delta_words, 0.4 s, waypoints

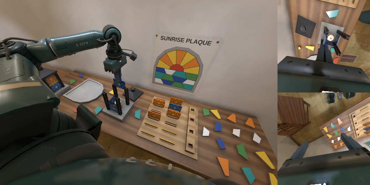R 452 126 -8, 0 100 0, -78 0 63, 110. L -103 320 445, 0 100 0, -45 0 -90, 3. Base. Head 39 42. Camera 519, 0 67 74, 100 0 0

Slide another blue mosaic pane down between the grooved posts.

R right 0 L down 52 close 3 B500500500
